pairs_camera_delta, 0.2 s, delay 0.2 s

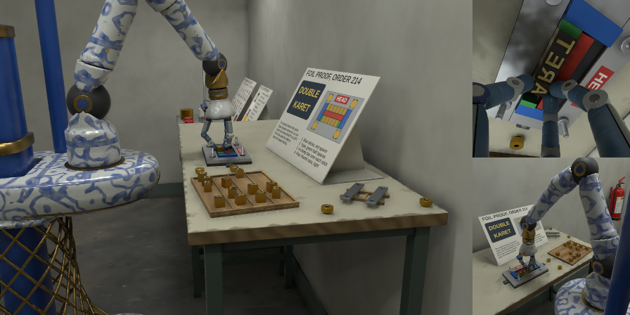R -37 -37 1346, 11 95 28, 99 -14 8, 14, tips 0 -30 145, 8 2 146, -7 2 146. Base. Camera 359, -2 -96 -26

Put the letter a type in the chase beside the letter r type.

position x=+0 y=+0 z=+0 grip=+17 thumb thumb_x=+0 thumb_y=-21 thumb_z=-1 index index_x=-3 index_y=+7 index_z=+0 middle middle_x=-1 middle_y=+6 middle_z=+0 | base forward=+0 left=+0 turn_left=+0.0
